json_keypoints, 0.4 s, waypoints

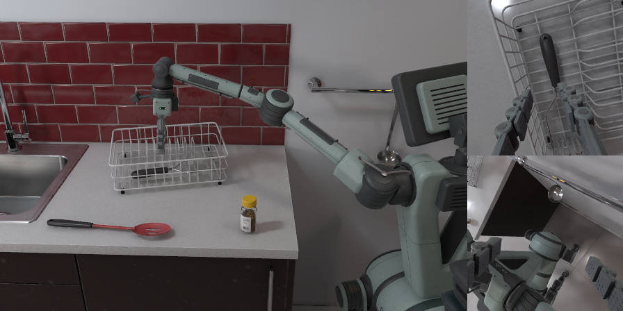R 346 -270 358, 14 52 -84, 17 -85 -50, 116. L 432 757 142, 0 10 -99, 100 0 0, 39. Camera -880 730 765, 88 -13 -45, -15 -99 0
{"right": {"points": [329.2, -332.5, 458.6, 334.6, -211.9, 391.8, 357.7, -327.4, 323.8]}, "left": {"points": [431.9, 745.0, 261.6, 462.0, 757.3, 142.4, 402.6, 757.0, 142.1]}}

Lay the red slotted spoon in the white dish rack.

{"right": {"points": [329.2, -332.1, 458.8, 334.7, -211.6, 391.9, 357.7, -327.1, 324.0]}, "left": {"points": [304.9, 824.2, 257.2, 344.4, 840.8, 139.9, 276.1, 852.6, 139.0]}}
